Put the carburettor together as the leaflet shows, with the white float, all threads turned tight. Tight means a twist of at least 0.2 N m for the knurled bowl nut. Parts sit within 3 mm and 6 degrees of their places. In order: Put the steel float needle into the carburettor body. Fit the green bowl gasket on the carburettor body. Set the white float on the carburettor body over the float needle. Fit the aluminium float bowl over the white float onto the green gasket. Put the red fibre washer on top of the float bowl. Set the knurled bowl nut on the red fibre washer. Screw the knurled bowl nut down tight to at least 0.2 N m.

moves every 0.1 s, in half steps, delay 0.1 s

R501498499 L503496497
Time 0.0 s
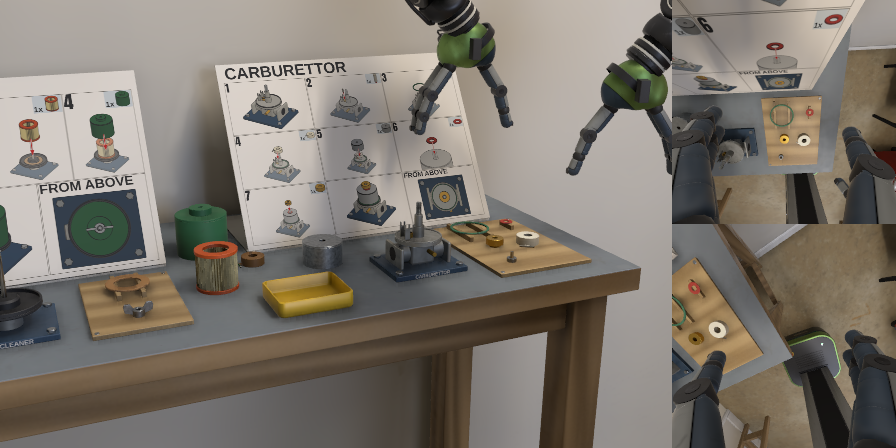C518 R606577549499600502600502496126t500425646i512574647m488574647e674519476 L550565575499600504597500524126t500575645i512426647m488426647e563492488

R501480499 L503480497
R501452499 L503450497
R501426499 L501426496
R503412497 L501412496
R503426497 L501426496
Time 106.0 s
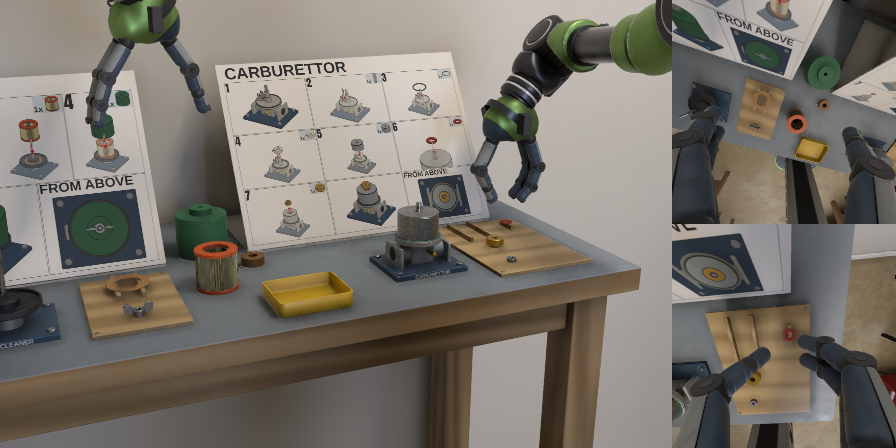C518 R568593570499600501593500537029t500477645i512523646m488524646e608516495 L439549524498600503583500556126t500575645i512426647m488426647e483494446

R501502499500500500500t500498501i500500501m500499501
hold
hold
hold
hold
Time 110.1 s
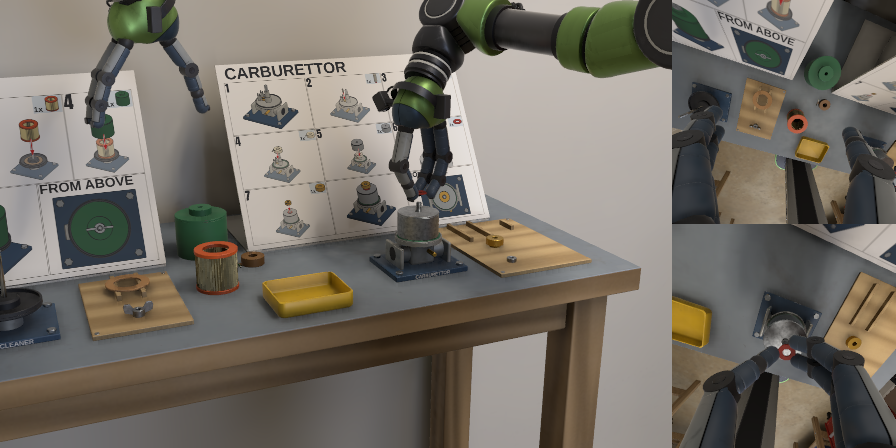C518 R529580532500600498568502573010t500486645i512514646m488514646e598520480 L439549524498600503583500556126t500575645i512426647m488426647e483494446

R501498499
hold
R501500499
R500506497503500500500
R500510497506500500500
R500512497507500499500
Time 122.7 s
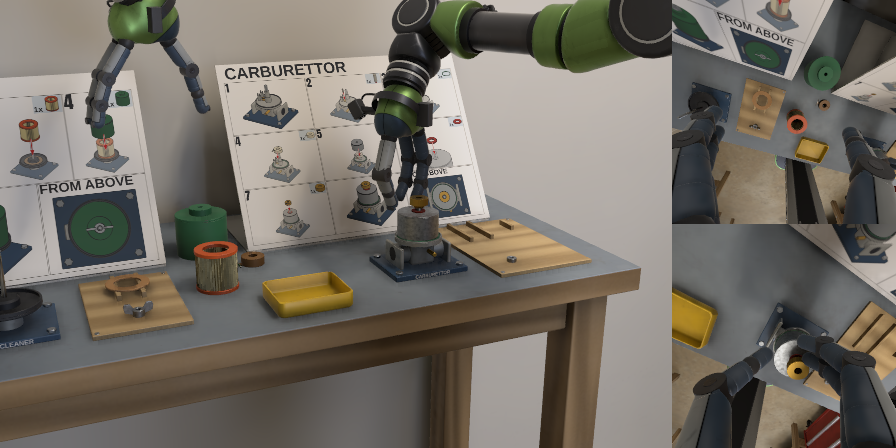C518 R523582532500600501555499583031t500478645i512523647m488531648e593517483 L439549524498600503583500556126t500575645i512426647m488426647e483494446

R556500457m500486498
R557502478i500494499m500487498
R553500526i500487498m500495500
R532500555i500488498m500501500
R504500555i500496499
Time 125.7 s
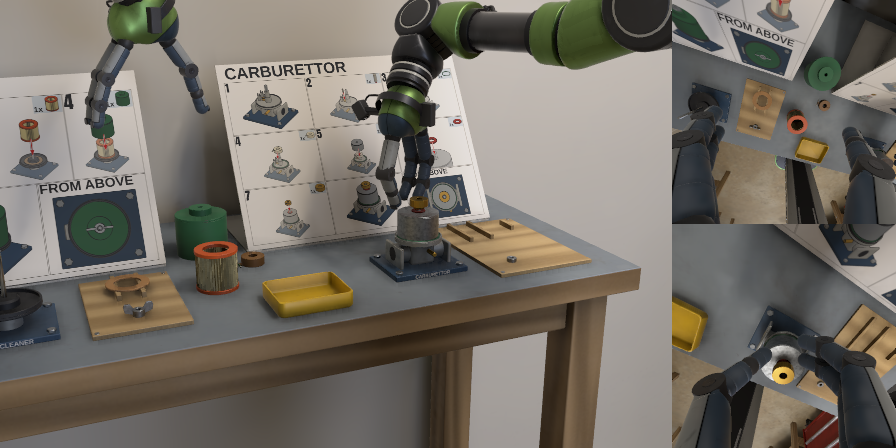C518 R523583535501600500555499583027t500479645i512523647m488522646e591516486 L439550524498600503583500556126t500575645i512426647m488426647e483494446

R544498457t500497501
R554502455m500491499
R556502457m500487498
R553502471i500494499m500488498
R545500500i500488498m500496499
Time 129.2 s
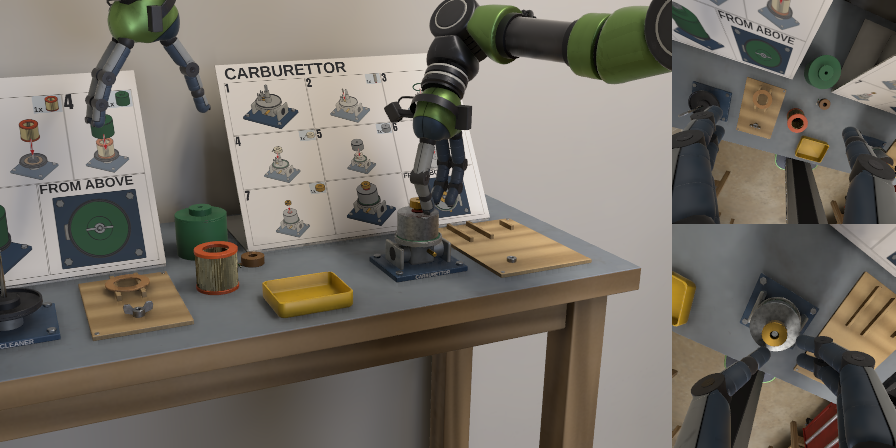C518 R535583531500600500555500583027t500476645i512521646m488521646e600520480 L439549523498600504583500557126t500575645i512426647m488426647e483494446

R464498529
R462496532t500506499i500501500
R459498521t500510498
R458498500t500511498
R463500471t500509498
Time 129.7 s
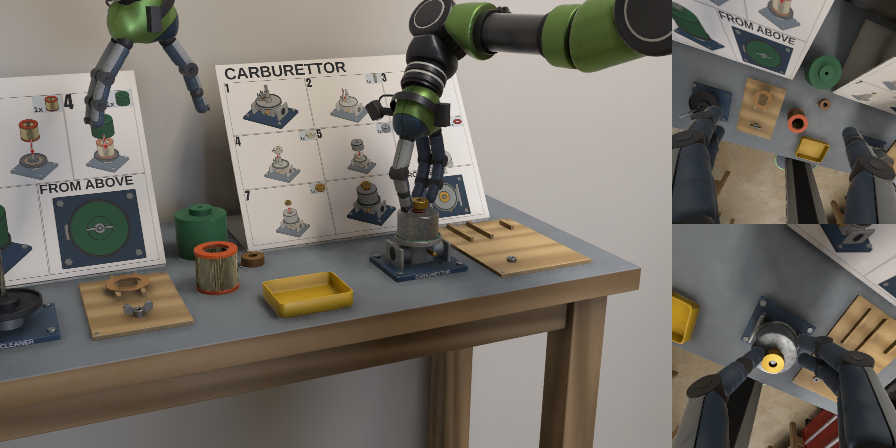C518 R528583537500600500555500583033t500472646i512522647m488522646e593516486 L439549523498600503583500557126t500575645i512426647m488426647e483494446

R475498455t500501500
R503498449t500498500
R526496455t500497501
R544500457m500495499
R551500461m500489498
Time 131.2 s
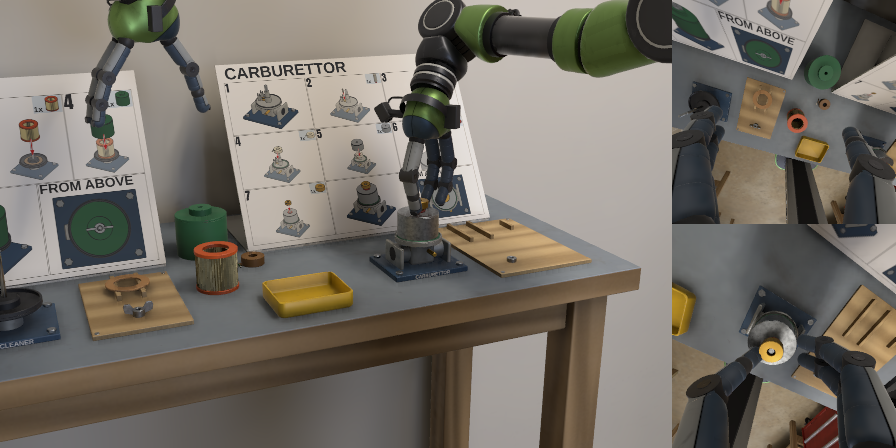C518 R531584535500600500555500584037t500468647i512522646m488522647e595518484 L439549523498600504583500556126t500575645i512426647m488426647e483494446

R459498490t500511497
R459498461t500505499
R484496446t500499501
R515496449t500497501
R539498457
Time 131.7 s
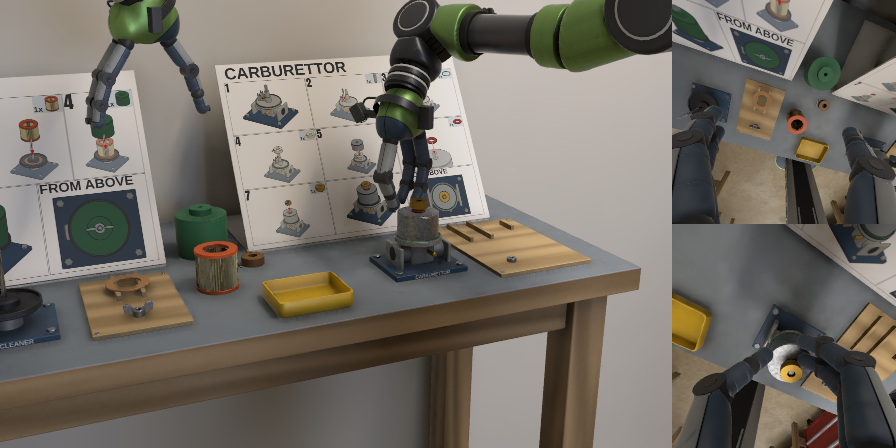C518 R523584533500600500555500583027t500479645i512523646m488524647e592517485 L439549524498600503583500556126t500575645i512426647m488426647e483494446

R551502458m500492498
R551500461m500487497
R550502465m500487497
R540504489i500489498m500494498
R525504517i500487498m500500501
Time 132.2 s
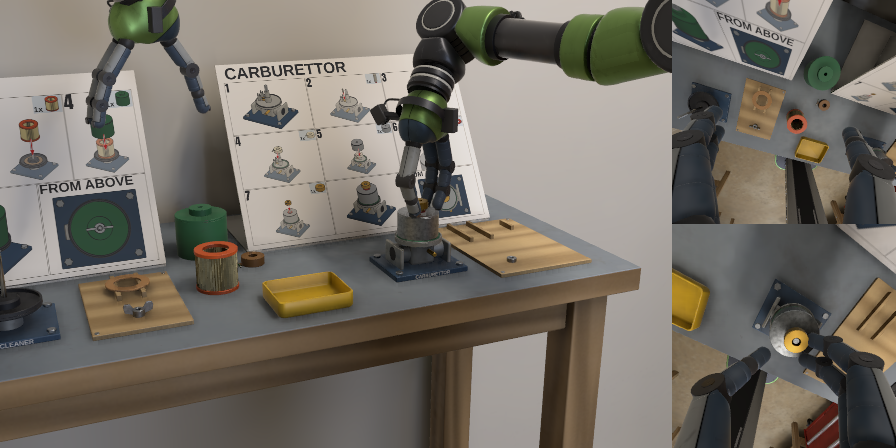C518 R531584527500600501555499583033t500477645i512532648m488522646e600521477 L439549524498600503583500556126t500575645i512426647m488426647e483494446

R505502531i500491498m500503501
R487502530i500498500
R476500524i500502500
R473498518i500503501
R482498510
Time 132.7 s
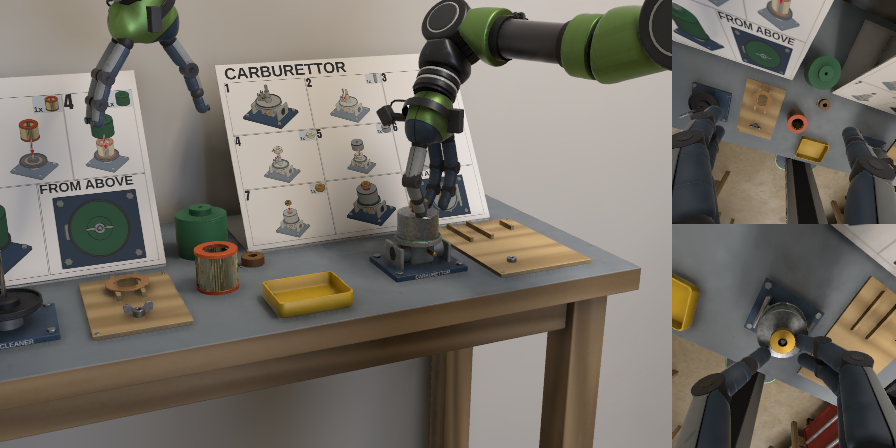C518 R532584530500600500555500583028t500477645i512521646m488522646e598520480 L439549524498600503583500556126t500575645i512426647m488426647e483494446

hold
hold
hold
hold
hold
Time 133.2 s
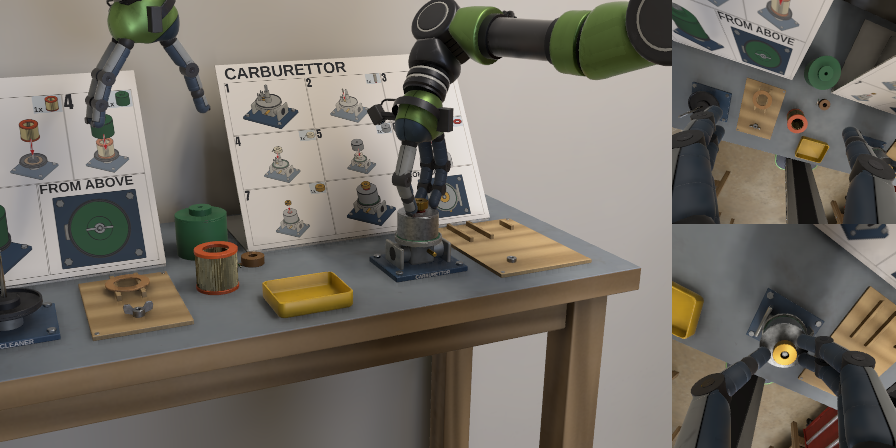C518 R529584532500600500555500583029t500477645i512523647m488522646e596519482 L439549524498600503583500556126t500575645i512426647m488426647e483494446

Rt500504500i500495500m500495500
R501498499
Rt500505500i500495500m500495500
R501498499t500505500i500495500m500495500
Rt500499500i500495500m500495500
Ri500499500m500498500
Rt500512495i500491496m500492496
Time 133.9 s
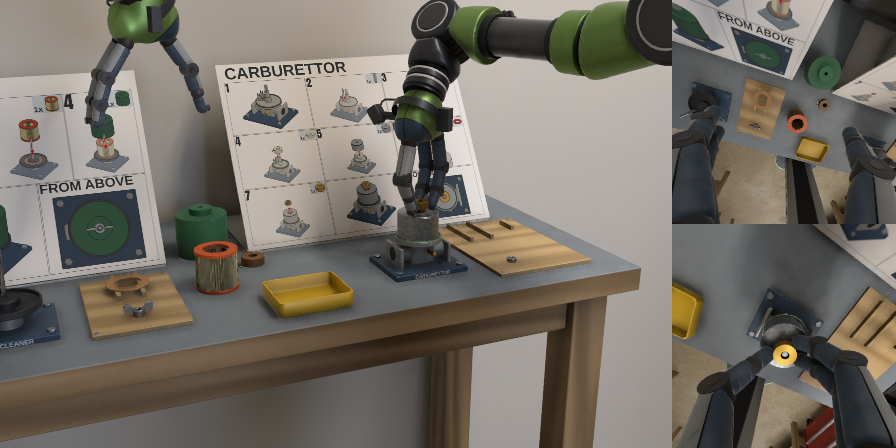C518 R529584532500600500555500583019t500481646i512517647m488517647e596519482 L439549524498600503583500556126t500575645i512426647m488426647e483494446

Rt500525489i500483493m500484493
Rt500532482i500476488m500476488
Rt500530484m500477489
R501496499500508500500
R503496500499522501500
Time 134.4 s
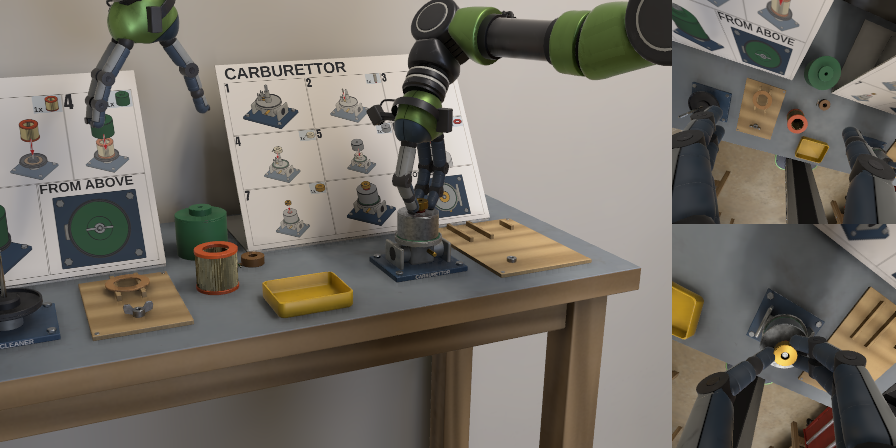C518 R529584532500600500555500583014t500483644i512515646m488515646e596519482 L439549524498600503583500556126t500575645i512426647m488426647e483494446

R503496500499536501500
R501496499499544501500
R501496499500548500500
R501496499500548500500
R501496499501548501500
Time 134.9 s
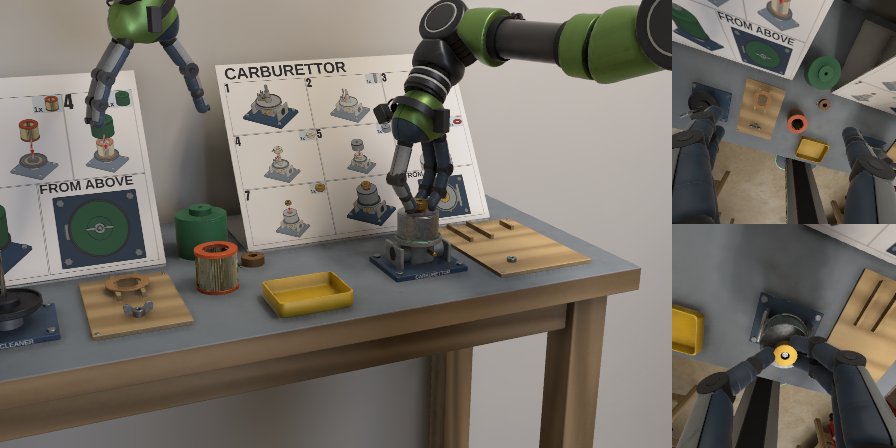C518 R529584532500600500573500569014t500483644i512515646m488515646e599520479 L439549524498600503583500556126t500575645i512426647m488426647e483494446

R500496500501548501500
R500496500501542501500
R503496500500534500500
R501496501500524500500
R501496501500520500500
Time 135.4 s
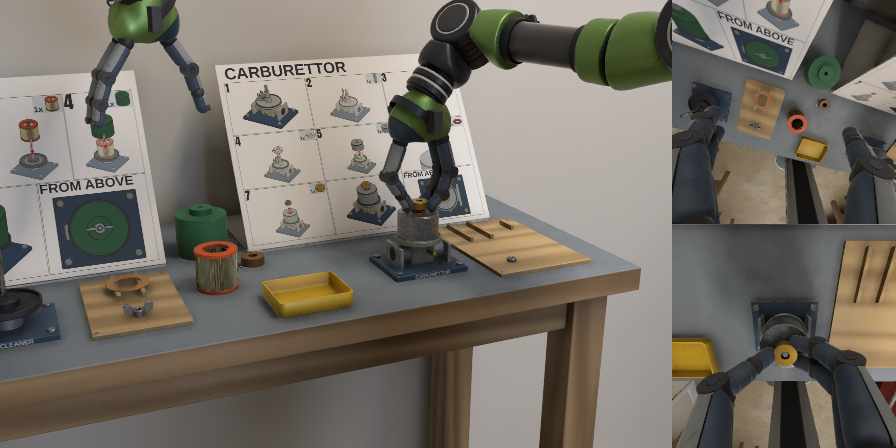C518 R529584532500600500590500543014t500483644i512515646m488515646e602522475 L439549524498600503583500556126t500575645i512426647m488426647e483494446

R503496500501518501500
R501496499501516501500
R503496500501516501500
R501496501500516500500
R501496501499518501500
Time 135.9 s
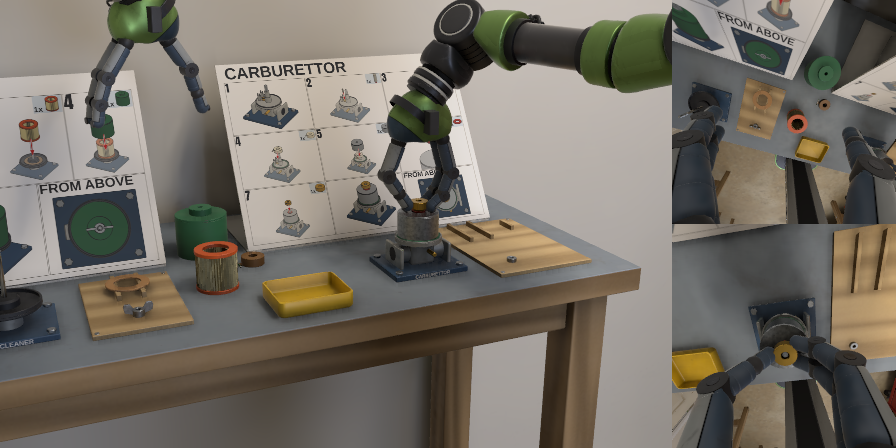C518 R529584532500600500595500532014t500483644i512515646m488515646e603523473 L439549524498600503583500556126t500575645i512426647m488426647e483494446

R501496501500518500500
R501496501501518501500
R501498499500498500500
hold
hold
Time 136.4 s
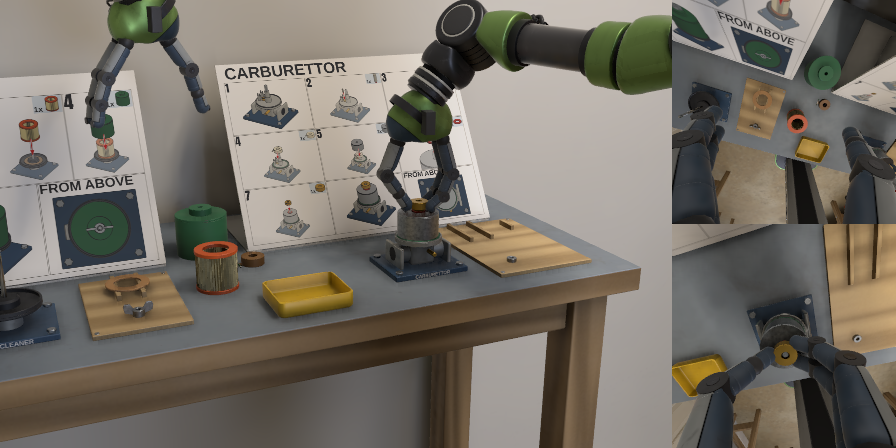C518 R529584532500600500597500523014t500483644i512515646m488515646e604523472 L439549524498600503583500556126t500575645i512426647m488426647e483494446

hold
hold
R501498499500514500500
R503498500500528500500
R503498500500538500500
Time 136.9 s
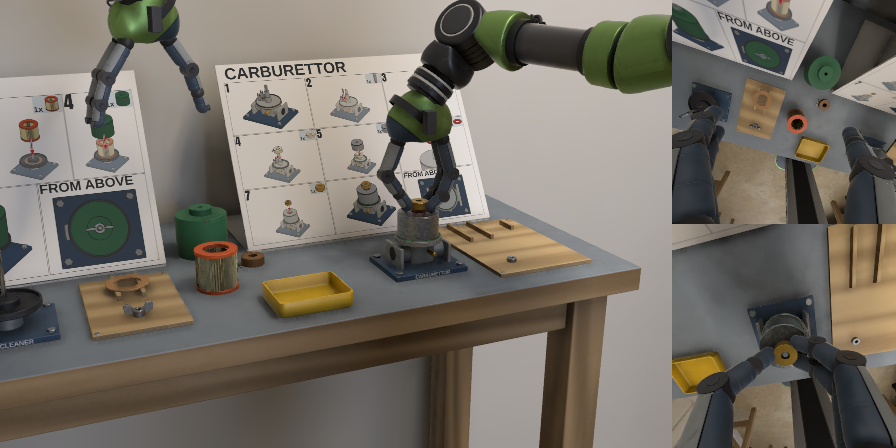C518 R529584532500600500597500525014t500483644i512515646m488515646e604523473 L439549524498600503583500556126t500575645i512426647m488426647e483494446

R503498500501542501500
R503498500501544501500
R503498500501544501500
R503498500500544500500
R503498500500544500500
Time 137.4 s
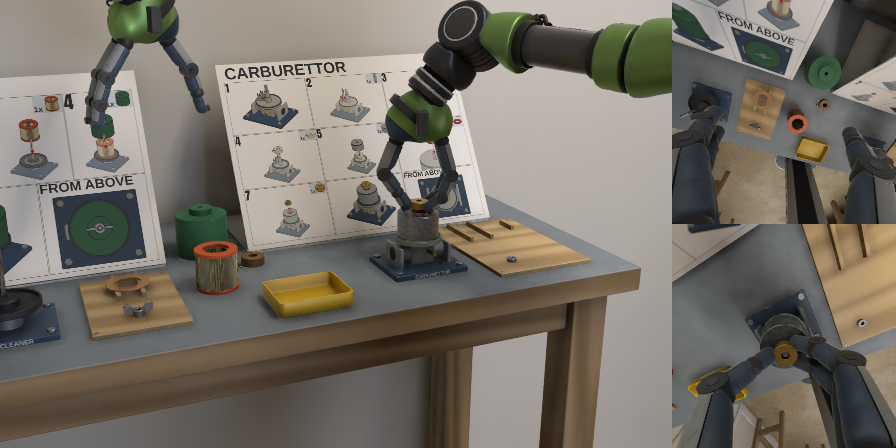C518 R529584532500600500600500498014t500483644i512515646m488515646e606524469 L439549524498600503583500556126t500575645i512426647m488426647e483494446

R501498499499544501500
R501498496500540500500t500528485i500480490m500474488
R501498496500532500500
R501498496500522500500
hold
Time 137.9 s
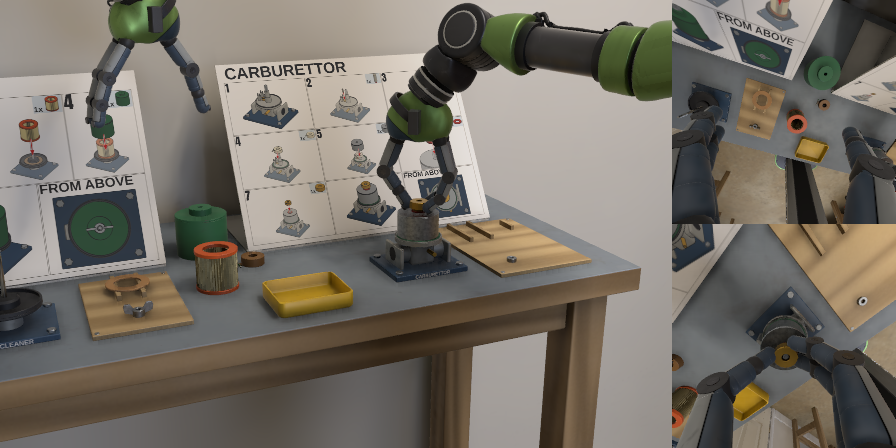C518 R529584533500600500595500468013t500484644i512512645m488516646e608525467 L439549524498600503583500556126t500575645i512426647m488426647e483494446

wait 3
Rt500515494i500490496m500486495
Rt500501500i500499500m500499500
Rt500499500i500501500m500501500
Rt500497500i500502500m500502500
Ri500503499m500502499
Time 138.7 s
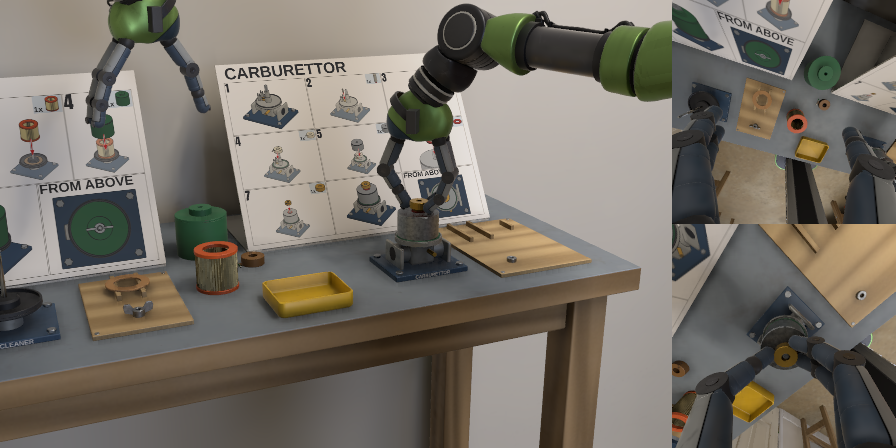C518 R529584533500600500594500465018t500481644i512514646m488518647e608525467 L439549524498600503583500556126t500575645i512426647m488426647e483494446

Rt500498500m500502500
R501500496500500500500
Rt500501500m500501500
hold
hold
Rt500499500i500501500m500501500
Rm500501500
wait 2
R501498499500484500500m500501500
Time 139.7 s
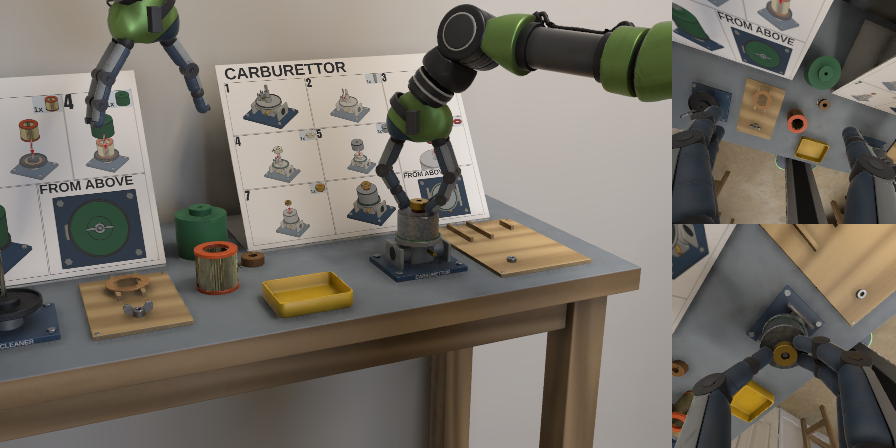C518 R529584532500600499594500465023t500479644i512518645m488521646e608525466 L439549524498600503583500556126t500575645i512426647m488426647e483494446

R501498499500452500500
R501498499501422501500i500499500
R501498499501404501500
R501496499500398503500
R501496499500398503500
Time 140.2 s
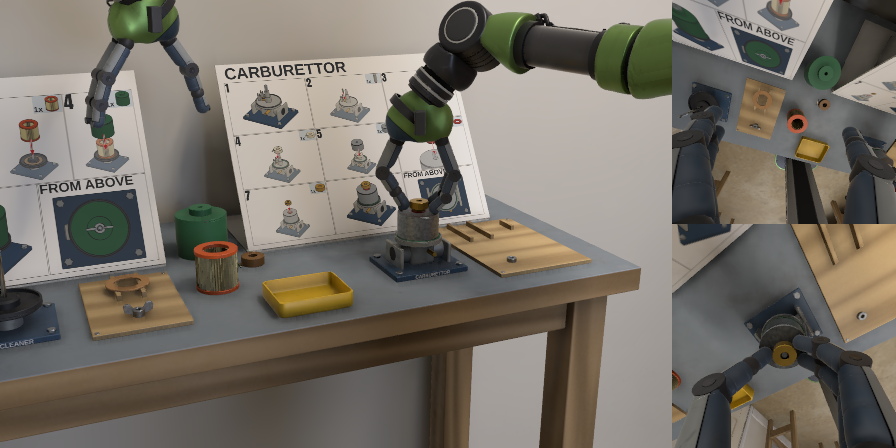C518 R529584532500600500600500498023t500479644i512518645m488522646e606524469 L439549524498600503583500556126t500575645i512426647m488426647e483494446

R501496499500398503500i500502500m500501500
R501496499501398501500
R501496499500414500500
R500496497500446500500
hold
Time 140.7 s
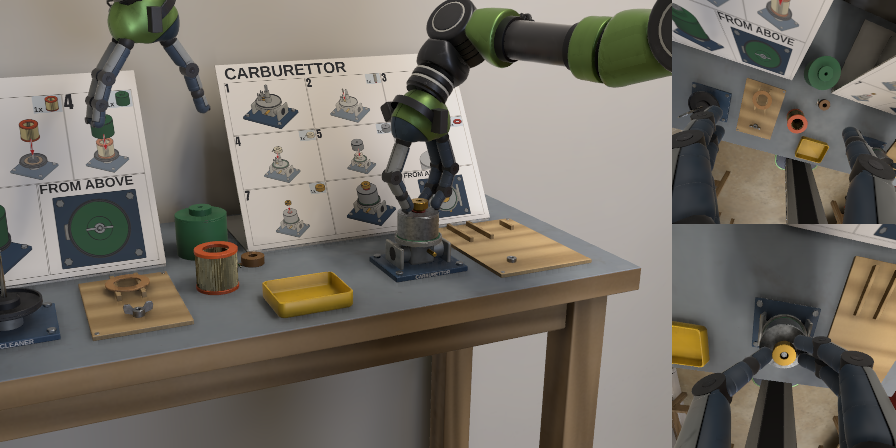C518 R529584532500600501577500564025t500479644i512519645m488522646e600521478 L439549524498600503583500556126t500575645i512426647m488426647e483494446

hold
Rt500499500i500502500
Rt500498501i500503501
Rt500502501i500498501m500497500
R501500499500498500500m500496500
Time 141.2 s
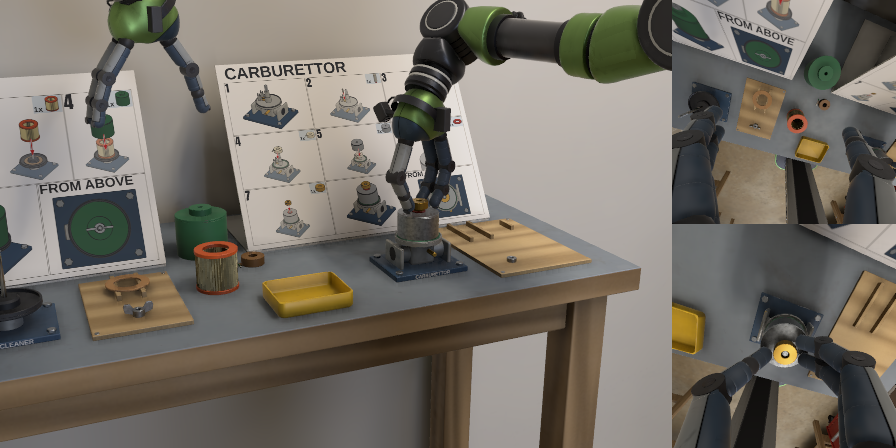C518 R529584532500600500569500572027t500478645i512521646m488522646e598520479 L439549524498600503583500556126t500575645i512426647m488426647e483494446

R503502497499498499500t500504500
Rt500505500i500496500m500496500
Rt500499500i500496500m500496500
Rt500499500i500501500
Rt500506498i500496499
Rt500519492i500487495m500489496
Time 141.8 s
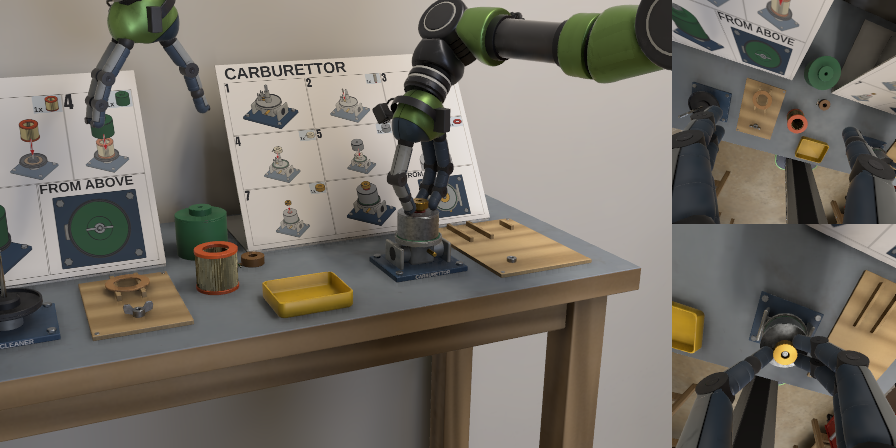C518 R529584532500600500569500573020t500481645i512518646m488517646e598520480 L439549524498600503583500556126t500575645i512426647m488426647e483494446

Rt500528486i500479491m500481492
R503498500t500524488i500481492m500484493
Rt500525487i500479491m500482492
R503496500500502500500t500529484i500476489m500479490
R503496500499516501500
R503496500500530503500
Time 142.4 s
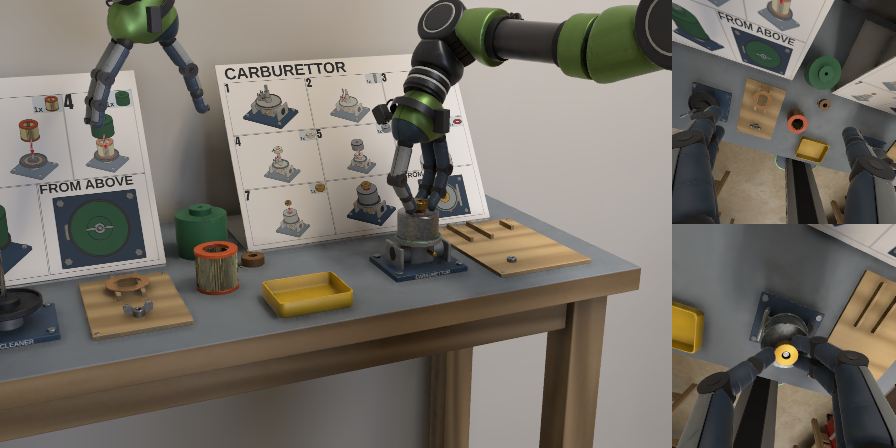C518 R529584532501600500569500573015t500484644i512516646m488515646e598520480 L439549524498600503583500557126t500575645i512426647m488426647e483494446

R503496500501542501500
R503498500500546500500
R503498500500548500500
R503498500500550500500
R503498500500550500500
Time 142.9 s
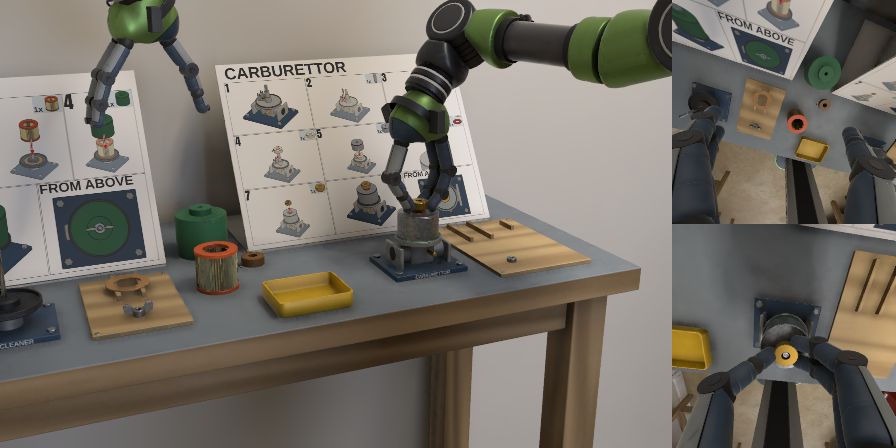C518 R529584532500600500585500553014t500484644i512515646m488516646e601521477 L439549524498600503583500556126t500575645i512426647m488426647e483494446

R503498500500548500500
R503498500501540501500
R503498500500500500500
hold
Rt500528485i500480490m500477489
